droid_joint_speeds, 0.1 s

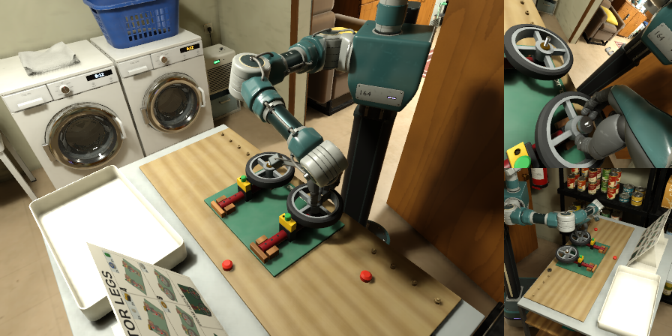R joints 96 20 -105 81 125 -104 -131, 466 -43 104, -1 -1 -100, -98 -20 1, 32, tips 15 23 124, 24 71 126, 6 70 125, -10 40 66, -21 39 60. Torso joints 681. Base. Camera 1060 118 703, -67 -39 -64, -47 88 -5

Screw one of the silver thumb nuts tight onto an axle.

[0.01, 0.04, 0.02, 0.07, 0.00, 0.09, 0.08, 0.76, 0.000, 0.010, 0.000, 0.000, 0.000, 0.000, 0.000, -0.010, 0.000, 0.000, 0.000, 0.000, 0.000, 0.000, 0.000, 0.000, 0.000, 0.000, 0.00]
